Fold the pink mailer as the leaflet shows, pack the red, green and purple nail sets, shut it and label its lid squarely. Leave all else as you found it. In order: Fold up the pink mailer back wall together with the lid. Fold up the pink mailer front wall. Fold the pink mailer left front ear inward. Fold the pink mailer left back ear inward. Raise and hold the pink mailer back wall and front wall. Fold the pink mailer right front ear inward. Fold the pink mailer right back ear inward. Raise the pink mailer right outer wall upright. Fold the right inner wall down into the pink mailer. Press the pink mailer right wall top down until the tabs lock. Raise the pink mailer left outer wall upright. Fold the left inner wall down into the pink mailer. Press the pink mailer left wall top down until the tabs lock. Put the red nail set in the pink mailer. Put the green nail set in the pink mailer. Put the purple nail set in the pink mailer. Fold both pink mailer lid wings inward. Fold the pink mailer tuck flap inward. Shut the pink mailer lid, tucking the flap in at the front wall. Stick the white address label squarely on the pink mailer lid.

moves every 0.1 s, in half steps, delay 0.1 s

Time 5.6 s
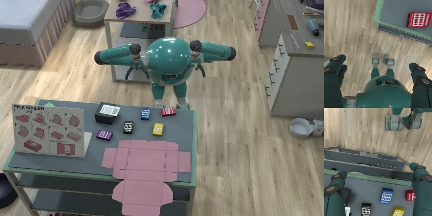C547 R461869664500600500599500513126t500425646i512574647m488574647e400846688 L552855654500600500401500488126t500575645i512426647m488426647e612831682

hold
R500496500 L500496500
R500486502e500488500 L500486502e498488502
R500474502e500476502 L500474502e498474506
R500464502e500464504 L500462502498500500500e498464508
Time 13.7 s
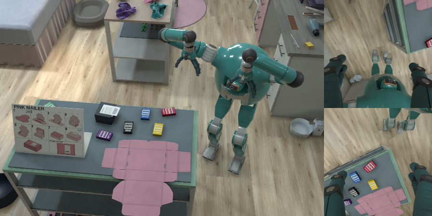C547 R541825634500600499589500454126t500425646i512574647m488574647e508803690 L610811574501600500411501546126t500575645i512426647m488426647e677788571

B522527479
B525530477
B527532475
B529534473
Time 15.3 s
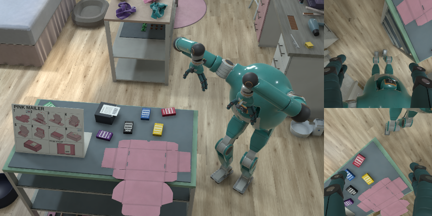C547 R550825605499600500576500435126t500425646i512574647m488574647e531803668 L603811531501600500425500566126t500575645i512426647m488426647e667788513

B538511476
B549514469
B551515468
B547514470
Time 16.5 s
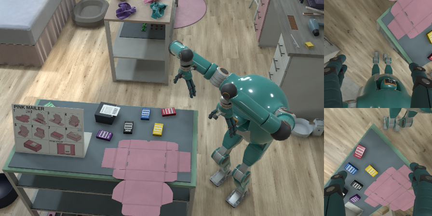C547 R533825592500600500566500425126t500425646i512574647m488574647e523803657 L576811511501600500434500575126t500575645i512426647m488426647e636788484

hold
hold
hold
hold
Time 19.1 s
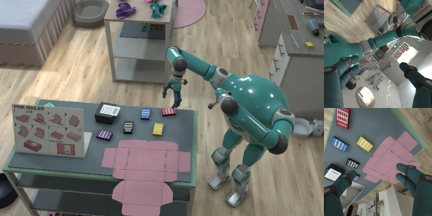C547 R512828567477595481557497418080t500447646i512544647m488544647e519804646 L570782548492536593440423524080t500553646i512456647m488456647e634803475

R457506449487508515500t500509500i500495500m500495500e496500480 L448416465573472492500t500491500i500512500m500512500
R457506449485508514500t500509500i500496500m500496500e495500475 L439428442571468488500t500491500i500512500m500512500
R457508449487506512500t500509500 L434442426567466484500t500491500i500511500m500511500
R455508448488506514500t500502499i500497499m500497499 L430462410564466482500t500489500i500506500m500506500
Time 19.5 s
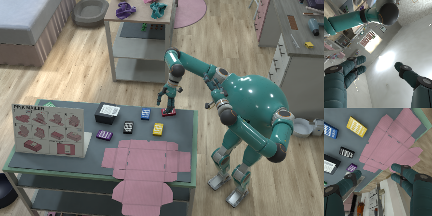C547 R502830556466590473553495415061t500458646i512535647m488535647e518804641 L559762542472486595436429470056t500543646i512469647m488469647e635813471

R455506448487508515500t500512498i500489498m500489498 L431480400561466479500t500488500i500505500m500505500
R457506449485508514500t500502500i500498500m500498500 L433500394555466476500t500487500
R457508449485506514500t500513498i500492499m500492499 L436516394551468475500t500496499i500505499m500505499
R457506449487506515500t500499501i500505501m500505501 L442534396546472474500t500488496i500510497m500510497
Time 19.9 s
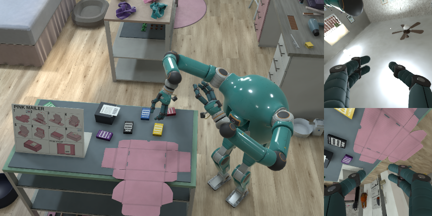C547 R492831544456583467549492413044t500467645i512528646m488528646e516806635 L543757520445455570441462429036t500529646i512476647m488476647e637824467

R457508449487508515500 L444546397545474473500t500497500i500499500m500499500
R457506449485508514500 L449558400541476472500i500497501m500497501
R457508449485508514500e498506469 L454570407539478470500
R455508448487506515500 L460580412538478469500t500501500
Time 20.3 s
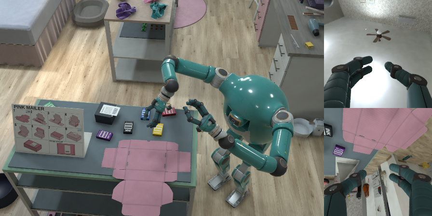C547 R482832533446575462546488412048t500467646i512532647m488532647e515809628 L530766497424450541453500412027t500523645i512479646m488479646e640832465

R455506448487506515500 L465586416536480471500i500499500m500499500
R457508449488508514500 L468594421533484471500
R457508449487508512500 L473600428532486470500
R455508448485506514500 L477606432532486470500
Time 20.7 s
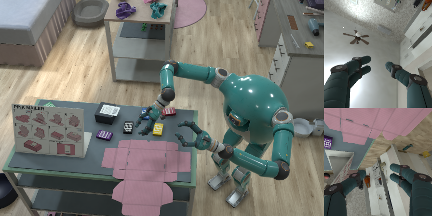C547 R472834522436565458542484411049t500466646i512533647m488533647e514811619 L522785478410461516469533411029t500524645i512477647m488477647e644837463

R455506448487506515500 L480610440532488470500
R455508448487508515500 L484614449532490470500
R457506449485508514500e508514451 L488614453532492470500
R455508448487506515500 L492620458532494470500
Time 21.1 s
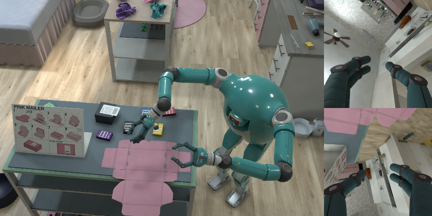C547 R462835510428554456539479410049t500466646i512533647m488533647e515815609 L517810464402481501488559420030t500524645i512477647m488477647e647839462

R455506448487506515500 L496620465531496471500
R457510449485508514500 L498624472532496470500
R455506448485508514500 L501624477532498470500
R455508448487506515500 L505626486532500470500
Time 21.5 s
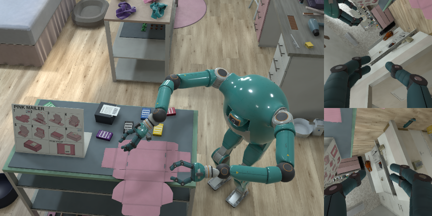C547 R453836499421541455537474411050t500466646i512533647m488533647e518820597 L516837456400504495506577437030t500524645i512477647m488477647e650838461

R458508450488506514500 L507628492532502470500
R475504470492504509500 L510626501533504471500
R492500491 L513626506535504472500
L516628512535506472500
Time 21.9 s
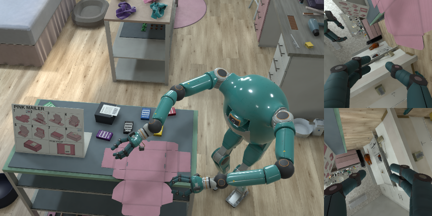C547 R445838489416531456536470411050t500466646i512533647m488533647e524826583 L518865454403526500524587457030t500524645i512477647m488477647e646831463

L519630514538506472500
L523628520539508473500
L523620523538510475500
L515576516523506483500
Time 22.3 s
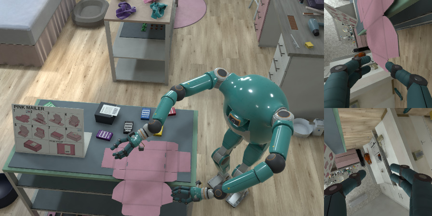C547 R444838489416530456536470412050t500466646i512533647m488533647e524826583 L522893458410542514539590481030t500524645i512477647m488477647e635828467

hold
hold
L502500501
R500504503501498498500
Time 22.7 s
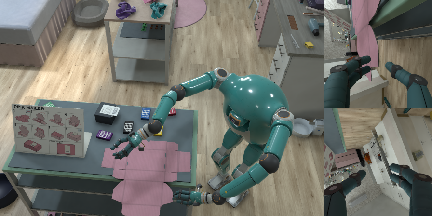C547 R444838489416530456536470412050t500466646i512533647m488533647e524826583 L524902460414547521546588489030t500524645i512477647m488477647e631830469

R508520521507486498500
R518538540513472498500
R522548554515464495500e448494611
R528556562519456493500 Le492494503
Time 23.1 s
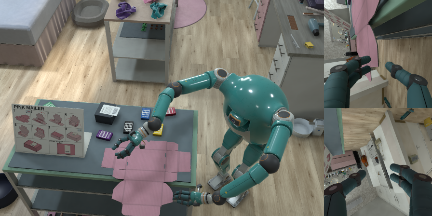C547 R446842493421533449545474414050t500466646i512533647m488533647e518826593 L524903460414547521546588489030t500524645i512477647m488477647e631830469

R534566570524448491500
R536570574525446493500
R535568573524446491500
R533566569524448491500
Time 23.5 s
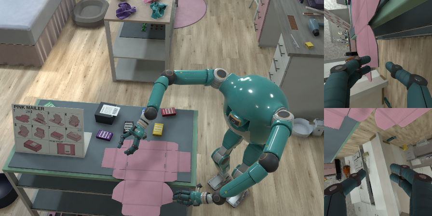C547 R454855507444546431571484431050t500466646i512533647m488533647e511825618 L524903460414547521546588488030t500524645i512477647m488477647e630830469

R531560562519452493500
R531560562519452493500e495540551
R533564566522448493500e496550541
R534568567525444493500
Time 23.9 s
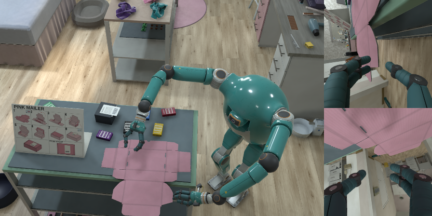C547 R461870521473561425590488458050t500466646i512533647m488533647e510829632 L524903460414547521546588488030t500524645i512477647m488477647e630830469

R536568568524444494500
R529550552517456493500
R513524525508478497500
hold
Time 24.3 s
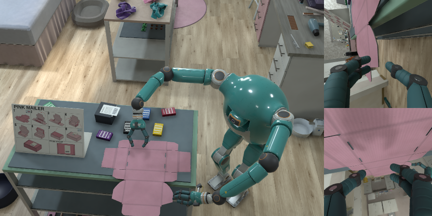C547 R469883535504573432599487492050t500466646i512533647m488533647e509837637 L524903460414547521546588488030t500524645i512477647m488477647e630830469

hold
hold
R499538502 L480502504e488512505
R499574504 L462506510e474524512
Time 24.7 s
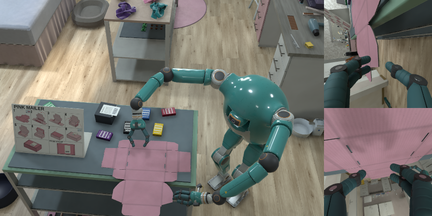C547 R469884536506574433599487495050t500466646i512533647m488533647e509838636 L524903460414547521546588488030t500524645i512477647m488477647e630829469

R499578504 L455510511e464526517
R499558502 L455506509
R502542501 L458506508
R500528500 L460498510498502499500
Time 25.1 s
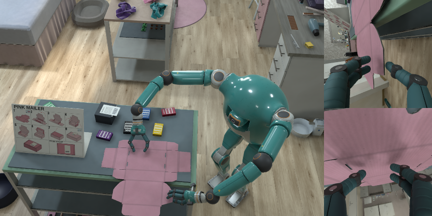C547 R469899537506574433599487495050t500466646i512533647m488533647e509845636 L515904462414547521546588488030t500524645i512477647m488477647e623834473

R500518500 L474468512488514495500
L488436511477524490500e481448518
R504516501503500497500t500497501 L494422513471528488500e491436516
L499432520471530485500e489444519
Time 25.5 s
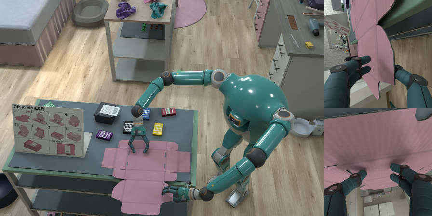C547 R469901537505573432599488495048t500468645i512533647m488533647e509846636 L510897464418552525547585476030t500525645i512477647m488477647e617831478

Rt500496501 L499434526471532485500t500499500e489446525
L499438531469532486500e488448526
Rt500496501 L498442538469530486500t500498500e486452525
L499444544469530486500e489452528
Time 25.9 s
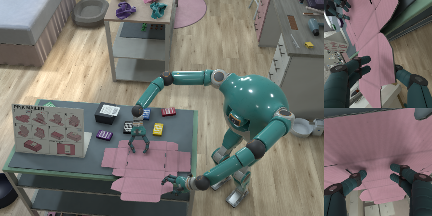C547 R469900537504573432599489494048t500468645i512533647m488533647e509846636 L510883470431566529546572447031t500526646i512477647m488477647e614819482

Rt500495501 L501450551471530485500t500497500e489456528
L501454557471532485500t500496499e488460532
L501460559471532485500e488466532
Rt500495501 L501464562469530486500t500495499e487464533
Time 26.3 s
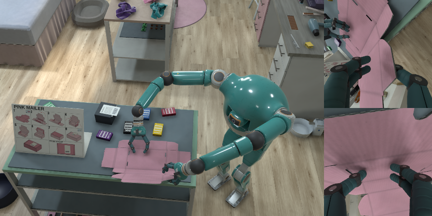C547 R469900537504573432599489494048t500467645i512533647m488533647e509846636 L511872480445579527538552423032t500526646i512477647m488477647e612810488

Rt500494501 L502472568469530486500e486466538
L500474569469532486500e482468545
Rt500494502 L503482572471532485500t500496499e479472548
R500516500t500494502 L503488572472532486500e482472551
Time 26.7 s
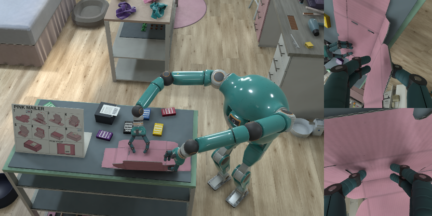C547 R469901537504573432599488494049t500467645i512533647m488533647e509846636 L512866493459589518522529407030t500524646i512477647m488477647e609802497

L505498573472530486500e480476554
Rt500493502 L507504578472528486500t500497499e481480552
L506516587478522489500e486486546
Rt500492501 L504522596485516492500t500498499
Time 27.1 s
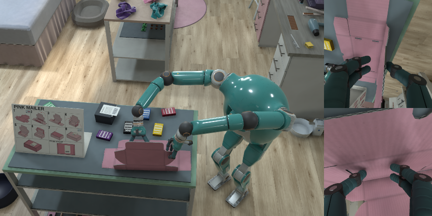C547 R469901537505573432599488494048t500467645i512533647m488533647e509846636 L514864509471595506502507400029t500523645i512477647m488477647e605797508

Rt500492501 L504534599
L503546593498502499500
Rt500492501 L503560585t500499500
Rt500491501 L501562572t500500499
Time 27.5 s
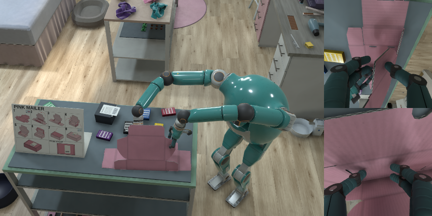C547 R469901537505573432599488494049t500467645i512533647m488533647e509846636 L516871530474597501495499400028t500522645i512477647m488477647e602794518

L500542543t500501500
hold
Lt500499500
hold
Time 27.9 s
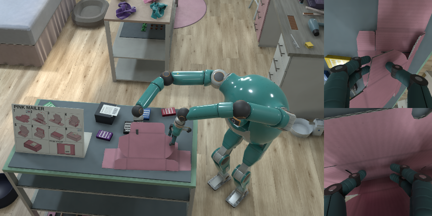C547 R469901537505573432599488494049t500467645i512533647m488533647e509846636 L516880540474597501495499400030t500524645i512477647m488477647e599796523

L497500497t500501500i500505500m500505500
Rt500491502 L496484480
L496466459i500505500m500505500
L495458445i500506500m500506500
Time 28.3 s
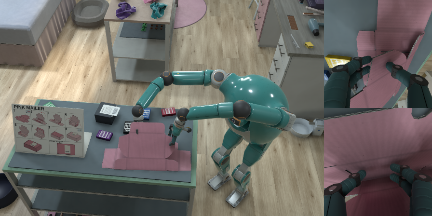C547 R469901537505573432599488494049t500466645i512533647m488533647e509846636 L516878539474597501495500400028t500525645i512480647m488480647e600796522

L495462445i500505500m500505500
Rt500491501 L493466444t500501501i500506500m500506500
L493472441i500506500m500506500
L494478437i500506500m500506500
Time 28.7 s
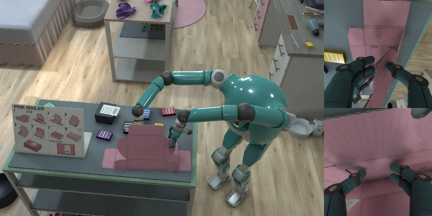C547 R470901537505573432599488494050t500466646i512533647m488533647e509846636 L516869527474597501495500400023t500526645i512486647m488486647e602795516

L494484434i500506500m500506500
Rt500490501 L494490434503500500500i500506500m500506500
L493494432t500496499i500502499m500502499
L493498432503500500500t500484495i500509495m500509495
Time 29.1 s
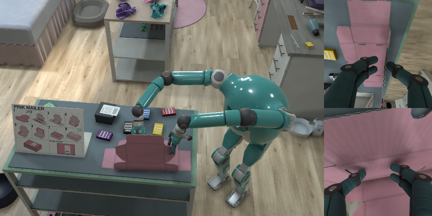C547 R470901537505573432599488494050t500466646i512533647m488533647e509846636 L515865513474597502494501400017t500527646i512493647m488493647e604797510

L494500437504500498500t500474490i500517491m500517491
Rt500491501 L496502459t500470485i500521488m500521488
L496500486502500501500t500477488i500518490m500517491
Rt500491501 Lt500477488i500518490
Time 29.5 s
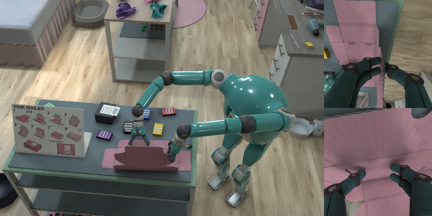C547 R469901537505573432599488494050t500466645i512533647m488533647e509846636 L514865501475597505494504400000t500514643i512499644m488500643e603803505

hold
L498500499i500519490m500517491
R499510502t500492501
R500474506503498497500e500480503
R501432511e499460510 L503500500498500499500
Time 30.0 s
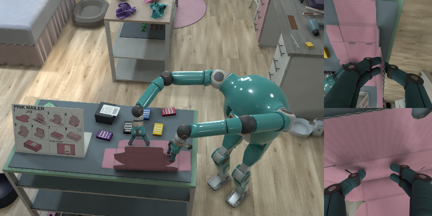C547 R470901537505573432599488494050t500465645i512533647m488533647e509846636 L514865501474596505494504400000t500514643i512500644m488501644e603802505

R501400511498496499500t500501500e501452514 L527498508490498499500
R509406511501498498500t500506499 L553500515482498500500
R531440495507506498500t500507499 L568498517480498501500e555430492
R552482479514516496500 L569502512480500501500e553448482
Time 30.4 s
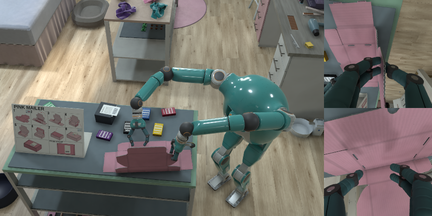C547 R470883539507574433599487496055t500461646i512533647m488533647e510837639 L519864502474597498495497400000t500515643i512500644m488501644e608794505

R563504470517520496500 L564502500486504501500e553468467
R562502469517522496500 L561500485490508499500e554484454
R563506470517522496500 L562504475493510499500e555496447
R563504470517522496500 L559504469496512499500e558496452
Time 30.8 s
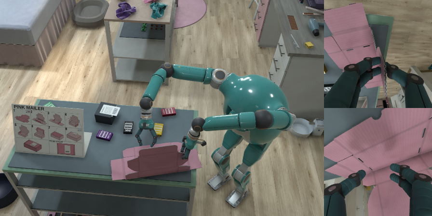C547 R482881534500581441597486481050t500465645i512533647m488533647e510830638 L534864502473596488493486401000t500515643i512500644m488502644e621786498

R563504470518522495500 L559502466497514500500e560504449
R563504470518522495500 L557500465497516500500e560508449
R566504470517520496500 L547502459498520499500
R563502470517520496500 L530500454498526499500t500476487i500519488m500514491
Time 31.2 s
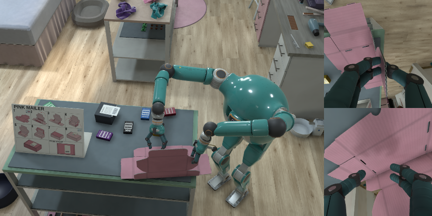C547 R496882527494588452592487464050t500466645i512533647m488533647e510825629 L547865495471595489483484403000t500515643i512500644m488502644e634787487

R562506472517522496500 L514504454501530498500
R562504469517522496500 L503500457501532498500
R562506469518520495500 L497500458501532498500
R556506469518518495500 L496500459501532498500
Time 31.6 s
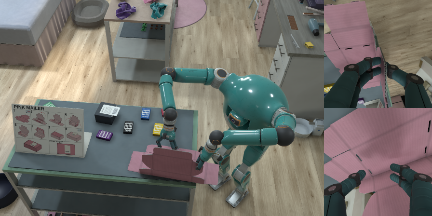C547 R510883521489593465585490448050t500466645i512533647m488533647e512822616 L550865486471595496463484408000t500515643i512500644m488502644e640792479

R545514470519516493500e522490426 L492500458504532498500
R533520471522512490500e524498430 L486498458507530495500
R517526472523508489500 L479500457511526491500
R504530474522504487500 L472498462513524488500
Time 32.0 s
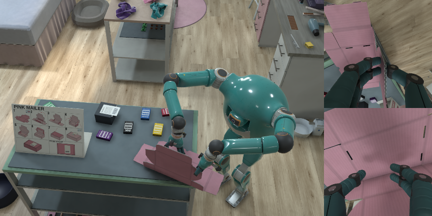C547 R520886515491598480578494437050t500466645i512533647m488533647e516821601 L549864477473596506443489419000t500515643i512500644m488502643e639799475

R496534478522500487500 L471500467515520486500
R493532481521498489500 L471500469515518486500
R496522486514498493500 L480500480511512491500
R500510494505500497500 L492500491505506497500
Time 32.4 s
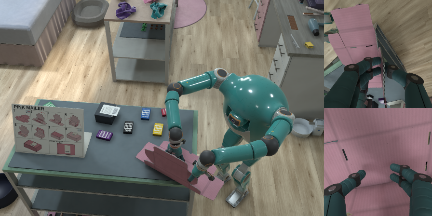C547 R520892510500600497576498436050t500466645i512533647m488533647e522826587 L543864470485597521430504429000t500515643i512500644m488502643e624809479

hold
R500500500
L500500500
hold
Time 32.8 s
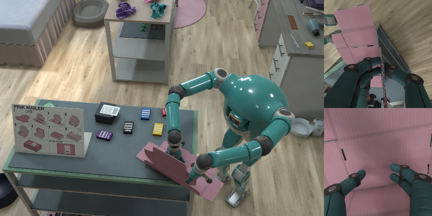C547 R520894510501600499576498436050t500466645i512533647m488533647e523828584 L542864469487596523428507431000t500515643i512500644m488502643e620811480

hold
R485516492500488500500 L498500499t500483492i500514492m500510495
R476532485500480500500 L498500496t500495498i500504498m500503499
R482536487500484500500 L495502493t500501500i500499500m500499500
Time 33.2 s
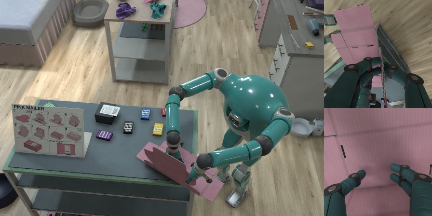C547 R518896509501600499580499440050t500466645i512533647m488533647e523829584 L542864469487596523428507430000t500515643i512499644m488501644e620811480

R494528495 L494500489t500502500i500498500m500498500
R500526500 L496500480t500503500i500497500m500497500
R500526500 L502504470503496500500t500504500i500495500m500494500
R500520500 L526508461513482498500t500516501i500479500m500477502
